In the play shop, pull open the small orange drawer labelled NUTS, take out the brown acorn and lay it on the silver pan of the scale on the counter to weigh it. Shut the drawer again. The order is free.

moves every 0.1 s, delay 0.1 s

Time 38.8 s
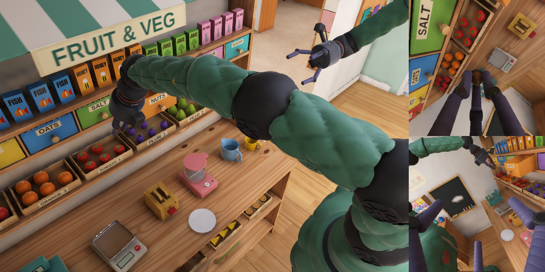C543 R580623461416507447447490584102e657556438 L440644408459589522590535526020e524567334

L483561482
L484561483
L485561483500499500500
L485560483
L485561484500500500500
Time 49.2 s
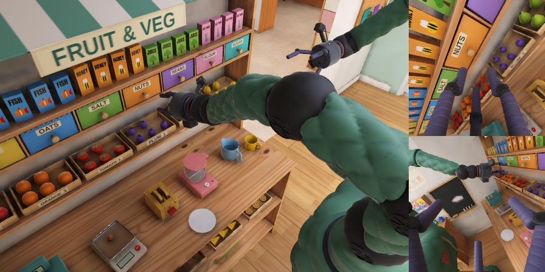C543 R580624461416507447446490584102e657556438 L472644439439542567577551538038e537566334

hold
hold
hold
hold
hold
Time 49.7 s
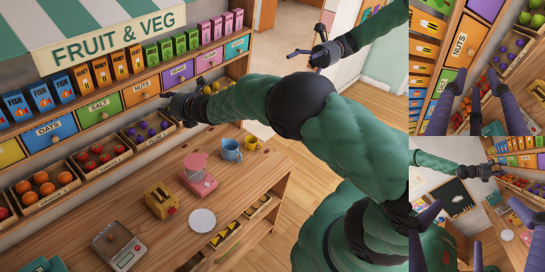C543 R580624461416507447447490584102e657556438 L472644439439542567577551538038e538566333

hold
hold
hold
hold
hold
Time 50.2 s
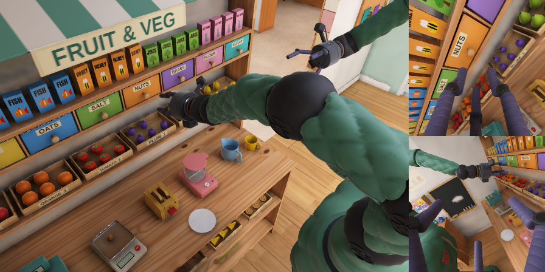C543 R580624461416507447447490584102e657556438 L472644439439542567577551538038e537566333

done
